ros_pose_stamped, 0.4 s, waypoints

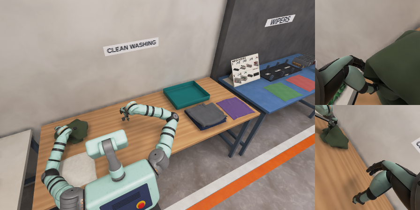R 548 -164 243, 17 1 -98, 95 26 17, 70, tips 12 -2 104, 18 80 105, 3 81 105. L 764 321 84, 32 19 -93, -80 -47 -37, 43, tips 13 -12 105, 18 -67 105, 4 -68 105. Base. Camera -310 -24 1064, 68 -33 -65, -44 -90 -2
right_pose: {position: {x: 0.5481, y: -0.1643, z: 0.2429}, orientation: {x: 0.605, y: 0.792, z: 0.056, w: 0.067}}
right_gripper: {position: 0.0699}
right_thumb: {thumb_x: 0.0125, thumb_y: -0.0020, thumb_z: 0.1045}
right_index: {index_x: 0.0182, index_y: 0.0805, index_z: 0.1052}
right_middle: {middle_x: 0.0031, middle_y: 0.0805, middle_z: 0.1049}
left_pose: {position: {x: 0.7637, y: 0.3208, z: 0.0842}, orientation: {x: -0.852, y: 0.487, z: -0.092, w: 0.165}}
left_gripper: {position: 0.0428}
left_thumb: {thumb_x: 0.0129, thumb_y: -0.0121, thumb_z: 0.1046}
left_index: {index_x: 0.0176, index_y: -0.0671, index_z: 0.1052}
left_middle: {middle_x: 0.0036, middle_y: -0.0679, middle_z: 0.1052}
base: {forward: 0.0000, left: 0.0000, turn_left: 0.000}

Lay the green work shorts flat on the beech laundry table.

right_pose: {position: {x: 0.5480, y: -0.1643, z: 0.2430}, orientation: {x: 0.605, y: 0.792, z: 0.056, w: 0.067}}
right_gripper: {position: 0.0700}
right_thumb: {thumb_x: 0.0126, thumb_y: -0.0018, thumb_z: 0.1045}
right_index: {index_x: 0.0182, index_y: 0.0807, index_z: 0.1051}
right_middle: {middle_x: 0.0031, middle_y: 0.0808, middle_z: 0.1049}
left_pose: {position: {x: 0.7636, y: 0.3208, z: 0.0845}, orientation: {x: -0.852, y: 0.487, z: -0.093, w: 0.166}}
left_gripper: {position: 0.0218}
left_thumb: {thumb_x: 0.0139, thumb_y: -0.0257, thumb_z: 0.1023}
left_index: {index_x: 0.0175, index_y: -0.0567, index_z: 0.1042}
left_middle: {middle_x: 0.0036, middle_y: -0.0618, middle_z: 0.1042}
